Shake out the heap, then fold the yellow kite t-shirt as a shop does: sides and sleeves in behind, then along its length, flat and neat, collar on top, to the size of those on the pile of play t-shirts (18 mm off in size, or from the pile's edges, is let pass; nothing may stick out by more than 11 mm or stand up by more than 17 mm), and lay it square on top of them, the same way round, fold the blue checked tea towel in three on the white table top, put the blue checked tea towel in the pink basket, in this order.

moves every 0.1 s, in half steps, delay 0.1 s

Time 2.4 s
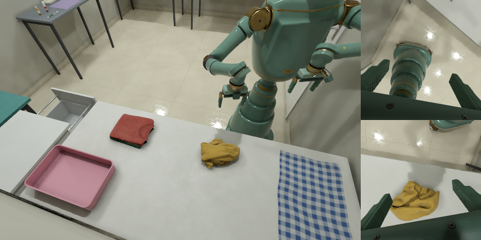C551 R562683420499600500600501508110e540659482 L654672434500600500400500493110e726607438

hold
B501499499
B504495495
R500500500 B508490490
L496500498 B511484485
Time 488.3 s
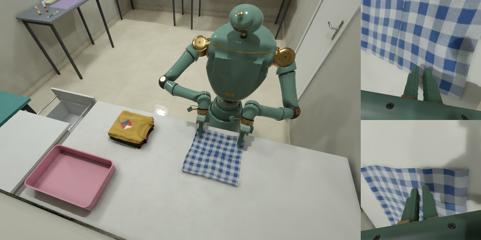C551 R523734409489586450527551582008e472692481 L578734392479586453527551581010e657711431

R515514531519502499500 L506512535516498491500
R509508518 L504508522511498494500
L502502506
hold
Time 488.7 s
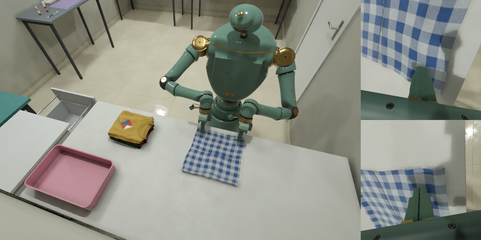C551 R525737414490590459528543586000e473692480 L579736398483590461529543586000e656711431

hold
hold
hold
R501506502 L500506500
R501510502 L500512500
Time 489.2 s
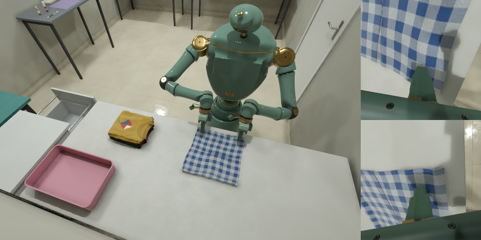C551 R525737414490590459528543586000e473692480 L579737397483590461528542586000e656711431

R500510500 L501512502
R500508500 L501510502
R501506502 L501506502
R501504502 L501504502
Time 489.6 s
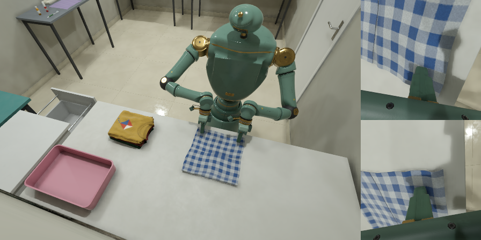C551 R526739414490590459528542586000e474693480 L579739398483590461528542586000e656712432

hold
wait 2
R500498503 L501502502
R501498504 L501502504
R502500506 L503502508
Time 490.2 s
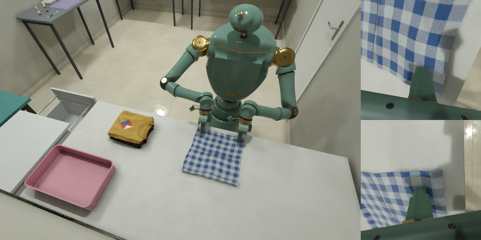C551 R526739414490590459528543586000e474693480 L579739398483590461528543586000e656712432

R503500508 L503502510
R503498510 L504502512
R504498515 L504502512
R504500515 L505502514
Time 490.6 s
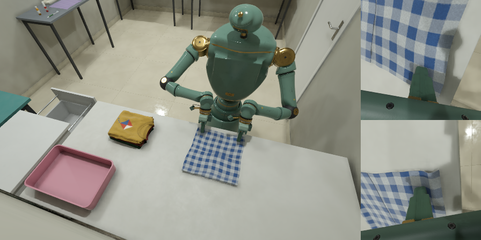C551 R526739416490590458528543586000e473693481 L580739400483590460528543586000e657712433

R505500516 L506502518
R506500518 L505502521
R507500520 L505502521
R508500521 L507502522
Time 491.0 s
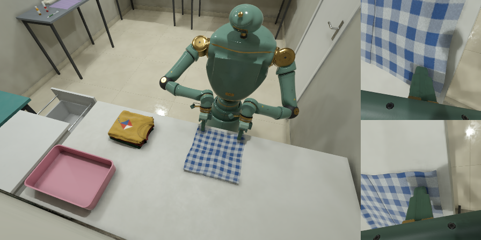C551 R527739420490590458528543586000e473694482 L581739403483590460528543586000e659713434

R508500524 L508502524
R509498526 L508502524
R509498526502500499500 L507502527
R508500524 L507502527
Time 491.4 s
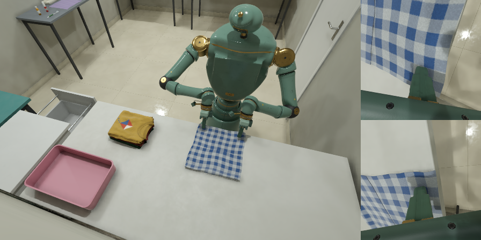C551 R529739425490590458528543586000e472694484 L583739408483590460528543586000e660714435

R505500516 L506502518
hold
hold
hold
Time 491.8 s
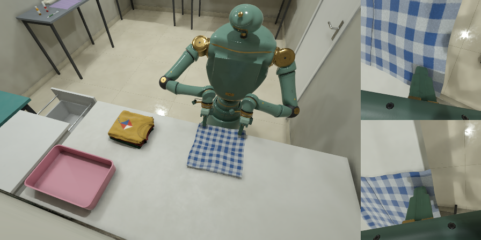C551 R530739428490591459528542586000e472695484 L584739410483590461528543586000e661714436

hold
R498494497
R495488494
R496488491
R496492491
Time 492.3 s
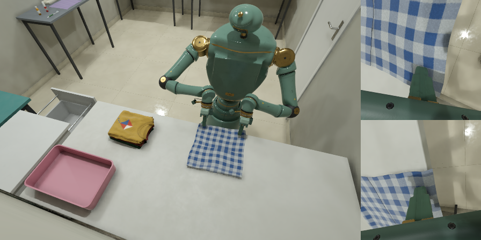C551 R529738426490591459528542586000e472694483 L584739410483590461528543586000e661714436

R496498491
R494504492
R495508494
R495508494
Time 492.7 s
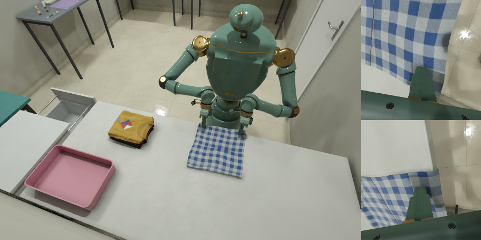C551 R528738424490591459528542586000e472694484 L584739410483590461528543586000e661714436

R496506495
R498504497
R499502498
hold
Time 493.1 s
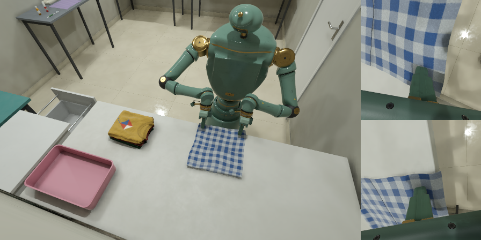C551 R527740424490591459528542586000e472694484 L584739410483590461528543586000e661714436

hold
R501500502
R502500503
R502500506
R503500508
R503500508
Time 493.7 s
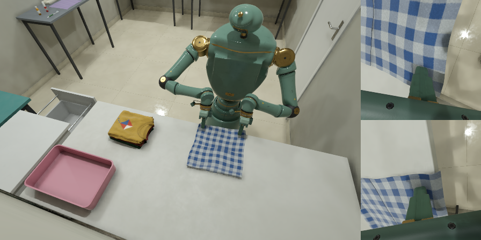C551 R528740424490591459528542586000e472694484 L584739410483590461528543586000e661714436

R503500510
R504500512
R504500512
R504500512
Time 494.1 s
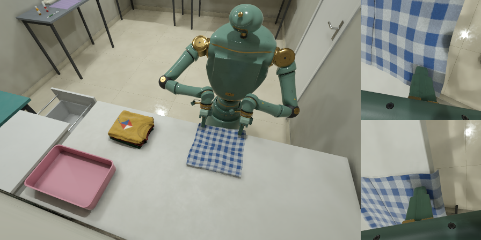C551 R528740426490591459528542586000e471694485 L584739410483590461528543586000e661714436

hold
hold
R501500502
hold
R501498502498500501500 L501500502
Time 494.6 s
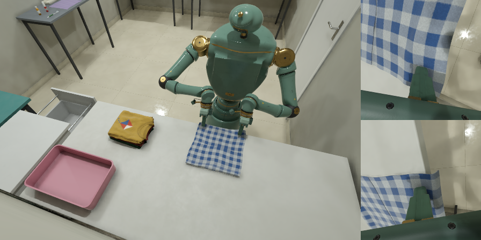C551 R529740428490591459528542586000e471695485 L584739410483590461528543586000e661714436

R501490502494500502500 L501492502495500504500
R500484503488500501500 L502484503489502506500
R498484504487500502500 L502484506488502507500
R498486507485498504514 L505488506488500507514
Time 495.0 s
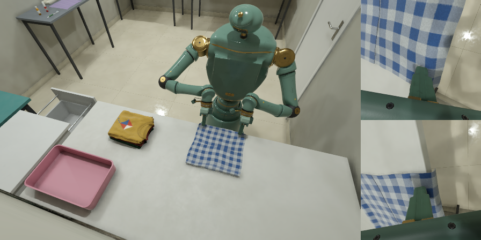C551 R529737428489588454528547584000e471695486 L584737411481588456528548583000e663715437

R499490508478498504509 L508492507479502508509
R501494512472498506500 L508494511473502510511
R503494518468498507506 L510494517470502513500
R504494522466498508512 L513494520468504514506
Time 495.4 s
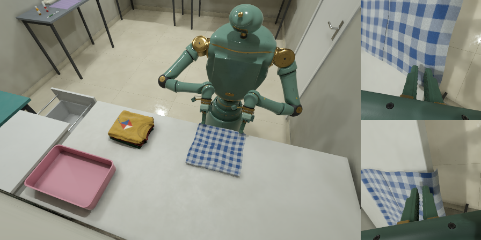C551 R529736430487578439524562575012e470698492 L586735413475578443525562574014e670715441

R505494524466498508500 L514494522468504514500
R504494522468500507506 L514494522470502513506
R501494519468500507500 L511494519470502513500
R502494516469498508504e498510521 L511494514470504513504
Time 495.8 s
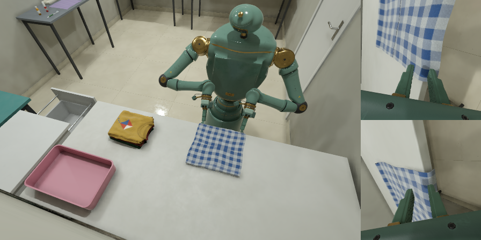C551 R529734435484560422519580557026e470703500 L589734417467560427519580557026e678714446

R501496514472498509500e498504514 L510496513473504510500
R500500510475498506505e498504511 L507500510477502509505
R499508508479498505500 L506504508479502508500
R498514507482498506504 L508508507480502507504
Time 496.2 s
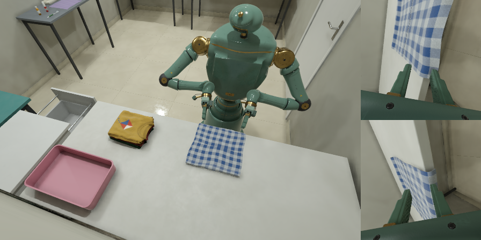C551 R530734438483542411513591540035e470704503 L590734420461542418513590540035e683713449

R499516506479498505500 L506512505480502507500
R501518504479498505505 L504516505480502507505
R500522503481498504500 L504518505480502507500
R500524503482498506500 L502518503482502506500
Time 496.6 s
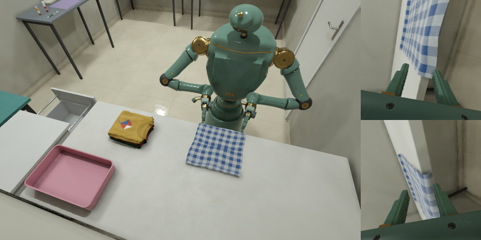C551 R530738439483527405509596526044e471706505 L591737421458527413509596526044e684713451

R500514503 L501510502488502504500
R500504503496500501500 L501504502
hold
hold
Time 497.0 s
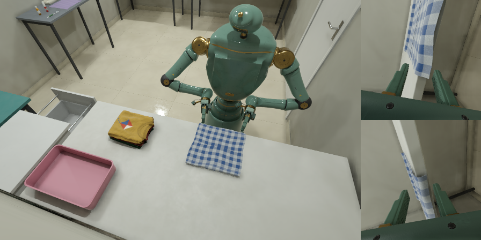C551 R529741439483520404506598519044e472707505 L592739421456520412506598519044e684713451

hold
hold
R499500498
hold
hold
R500498500
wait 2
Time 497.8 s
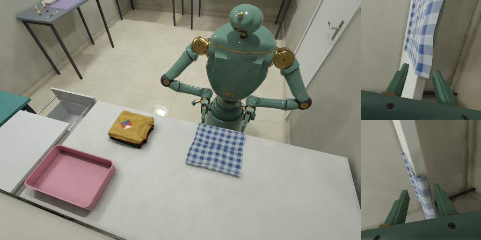C551 R529741439483520404506598519044e472707505 L592739421456520412506598519044e684713451

R499504496 L500506497
R497508492 L499514496
R498506491 L498514494
R498504491 L500510493
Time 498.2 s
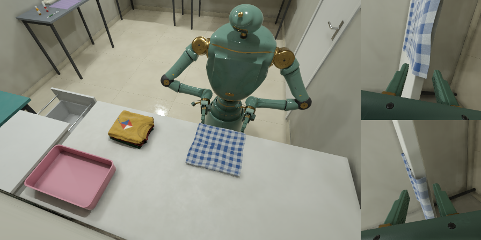C551 R529742437483520404506598519044e472707504 L592741420456520412506598519044e684713451

R496502488 L498504487
R494500485 L497502482
R494500482e498492484 L495500479
R497500482 L493498478
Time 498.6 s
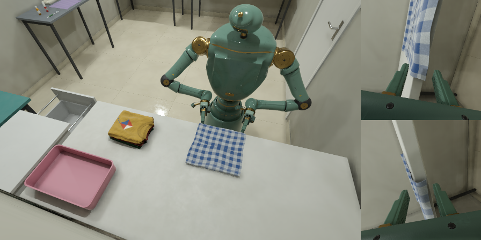C551 R528742434483520404506598519044e471706502 L591742416457520412506598519044e683713450

R498500487 L493498480e494494482
R497498490500500500494 L496498485500500500494
R499496496
R500494500500500500491 L500496500502500499495
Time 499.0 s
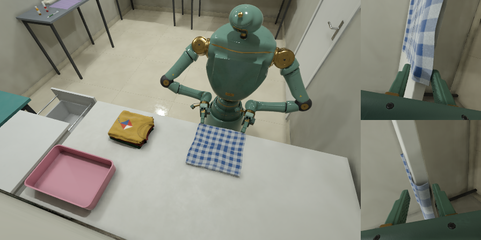C551 R527742432483520404506598519038e471705501 L590742413456520412506598519038e682712447

R501490504 L500490503
R501486504500500500495 L501486504500500500494
R501486504 L502484503
R501486504500500500494 L502486503500500500495
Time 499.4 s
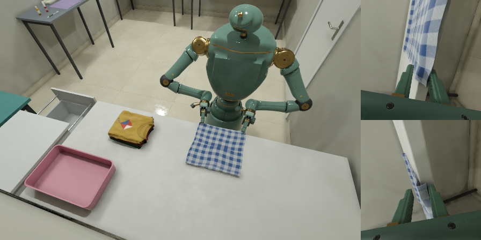C551 R527740432483520404506598519028e471705501 L590739414456521412507598520027e683712447

R501488504 L500488503
R502492503500500500493 L500492503500500500493
R502498503 L501498502
R501504502500500500494 L502504503498500501494
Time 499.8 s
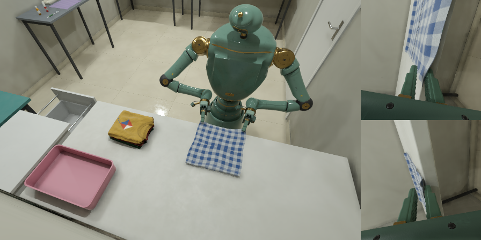C551 R528738433483520404506598520008e470705502 L590738414456521412507598520008e683711447

R501506502 L501506504
R501508502500500500492 L500508503500500500492
R500508503 L501508502
L501506502
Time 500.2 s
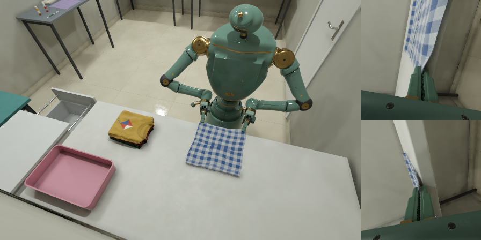C551 R528740433483521404506598520002e471705502 L590739415456520412507598519002e683712448

R501502502
hold
hold
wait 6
R500492500509500498500 L500494500510500497500
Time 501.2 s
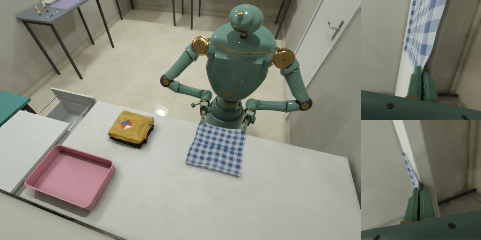C551 R528740434483520404506598520002e471706502 L590739415456520412506598519002e683712448

R499486498518500494500 L499488498518500494500
R498484497521500492500 L498484497521500492500
R499484498524498492500e484474489 L499484496524500492500
R500484497525498494500 L499482496524498492500
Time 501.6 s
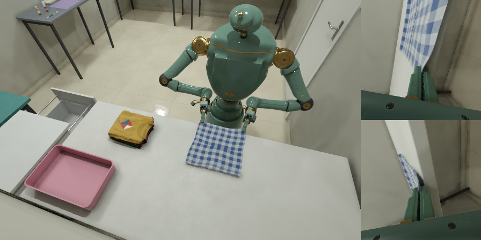C551 R527738433484533407511594532002e468702501 L590737415457533416511594532002e684710446

R499484496527500493500 L499482496526498491500
R498484494528500491500 L499482496528500491500e492490479
R498482494528498491500 L498482494528500491500e488488474
R498482494530498490500 L497482492530498490500e481492474
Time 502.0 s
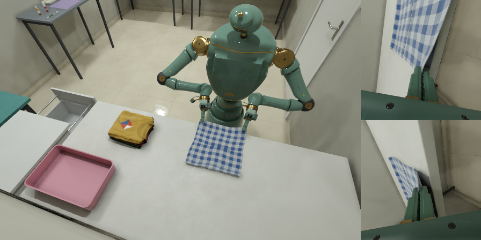C551 R527734432487552416516585550002e466697498 L590733414460552424516585550002e683708442

R497480492534500489500 L497480492534498489500
R497482492534498489500 L497480492536498488500
R497482492536498491500 L497482492536498488500
R494484492537498490500 L495484494536498488500
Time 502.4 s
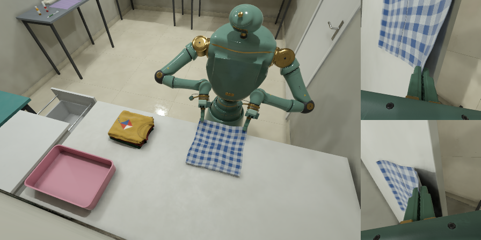C551 R527730430492572431522569569002e463689493 L589729412466572439522569569002e677707436

R496484491537498490500 L495484494534500489500
R497484492534500489500 L496484495534500489500
R498486494533500491500 L498486494534498489500
R497488492533498491500 L497486492534498489500
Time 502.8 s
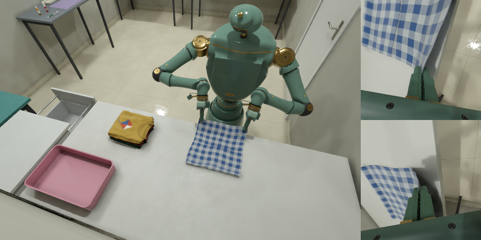C551 R526726428499587452527547584002e462680487 L588726410473587459526547584002e671702428

R496488491534498489500 L497486492534500489500
R496488491534500489500 L497486492536500491500
R496486491534500489500 L498486494536498491500
R496488491534498492500 L498488494533498491500
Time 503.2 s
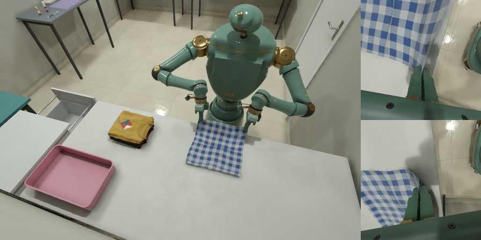C551 R525724426507597475529522593002e464674482 L588723408480597483529522593002e666694420

R497490492531498492500 L497490492530500490500
R499494496518500494500 L498494497521500495500
hold
L500498503500500500500
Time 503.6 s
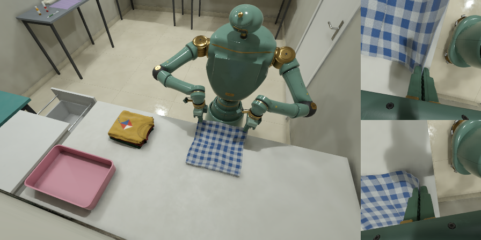C551 R524722424512599492529504596002e465671478 L587722407486599501529503596002e663689417

R501498502500500500500 L501498502
hold
hold
hold
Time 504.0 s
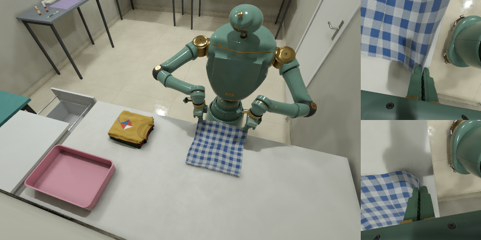C551 R524722424512599492529504596002e465671478 L587722407486599501529504596002e663689417

hold
B502500500
B505500500
B507500500
B510500500
B512500500
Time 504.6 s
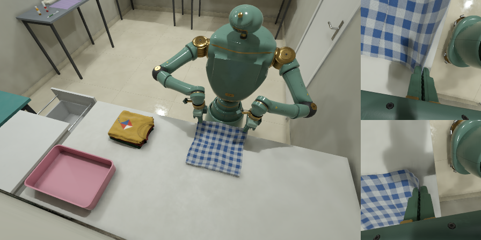C551 R524722422512599492529504596002e464671475 L586722405486599501529504596002e662689414

B515500500
B517500500
B519500500
B520499500
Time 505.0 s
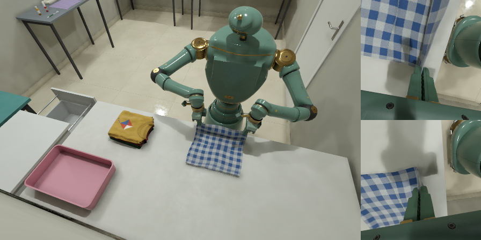C551 R521722416512599492529504596002e462671468 L584722398486599500529504596002e660689407

B522499500
B523500500
B524500500
B525500500
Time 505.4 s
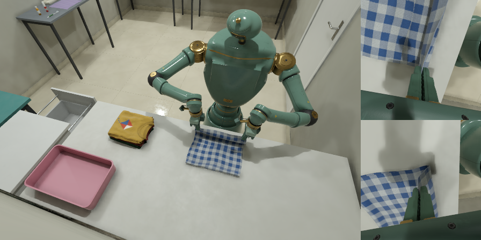C551 R518722407512599492529504596002e459671459 L581722389486599500529504596002e657689398

B525500500
B525500500
B525500500
B524500500
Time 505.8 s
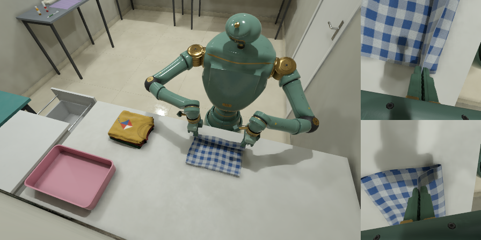C551 R515722396512599492529504596002e456671449 L578722379486599500529504596002e654689388

B523500500
B523499501
B521499501
B519500500
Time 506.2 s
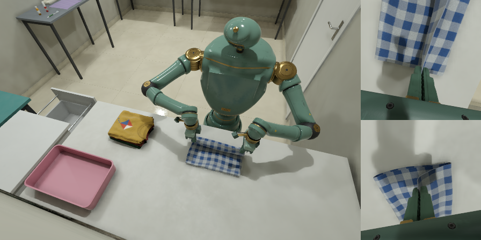C551 R512722387512599492529504596002e452671439 L574722369486599500529504596002e650689379

B518500500
B515500500
B513500500
R500498503 B511500500
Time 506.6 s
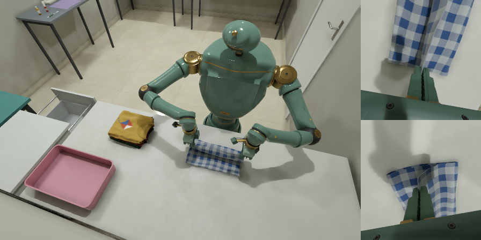C551 R509722380512599492529504596002e450671433 L572722363486599501529504596002e648689372

B508500500
B505500500
B503500500
hold
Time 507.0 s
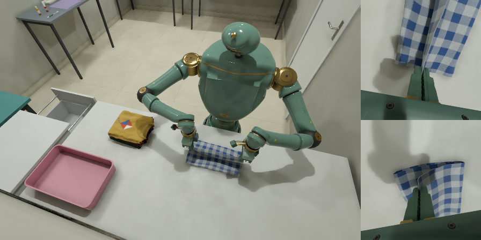C551 R508722377512599492529504596002e449671431 L571722360486599501529504596002e647689370

hold
hold
hold
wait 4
R498506494513500498500 L498504494512500496500
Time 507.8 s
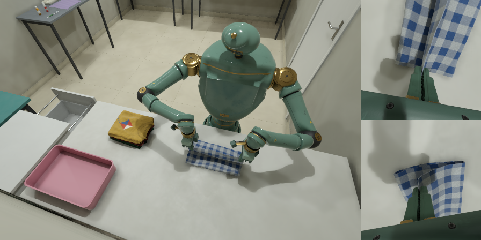C551 R508722377512599492529504596002e449671431 L571722360486599500529504596002e648689369

R496510488527500493500 L496510488527500493500
R492512483530500490500 L496514485531498492500
R494514485528500491500 L495514486528498491500
R496514488530500493500 L496512488527500493500
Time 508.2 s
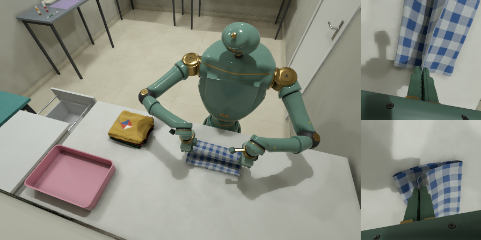C551 R507725374518598510528485595002e454671425 L570724357491598519528485595002e642687367

R496514488528500494500 L496514488527500493500
R495514486527500493500 L496516485528498491500
R495516486527500493500 L496516488528500491500
R495516486527500493500 L496514488527500493500
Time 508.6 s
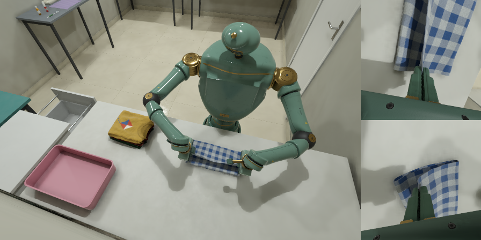C551 R506728371524592531527463589002e461672417 L569728354497592539526463589002e634685365

R496518488527500493500 L498516487524500492500
R496518488525500494500 L498516487524500492500
R497516490524500495500 L496516488522500493500
R498508494515500496500 L497510492514500495500
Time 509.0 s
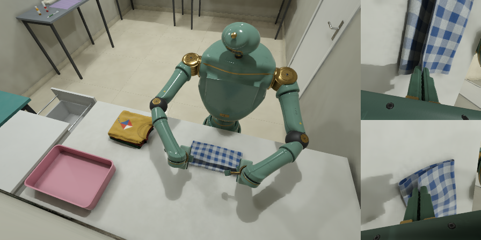C551 R505732368529582548524445580002e473673410 L568731351502582557524445580002e624683364

R499502498
hold
hold
hold
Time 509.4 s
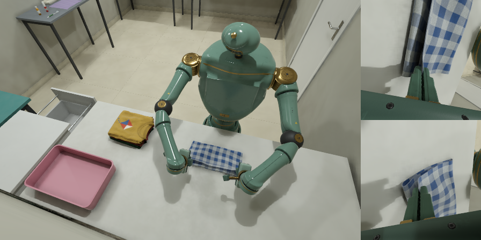C551 R505733368530580552523441578002e474674409 L568732351504580559523441578002e622683364

hold
L501498502
R501498504
hold
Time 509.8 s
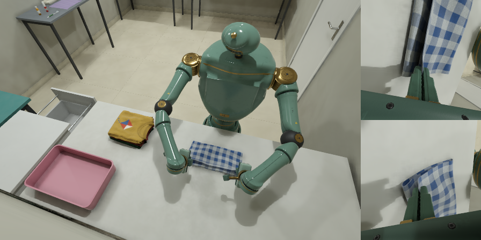C551 R505733368530580552523441578002e474674409 L568732351504580559523441578002e622683364

R501500502
hold
hold
hold
R499504498504500499500 L499504498504500499500
